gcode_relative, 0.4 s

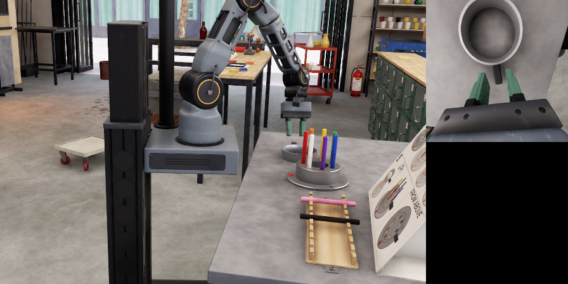R 386 90 914, 1 -31 -95, -100 -1 0, 34. Base. Camera 60 -1481 1330, 3 96 -28, 100 -2 3

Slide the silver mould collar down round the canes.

G91 G1 X0.9 Y0.7 Z-30.7 A0.2 B0.2 C-0.8 S33.5
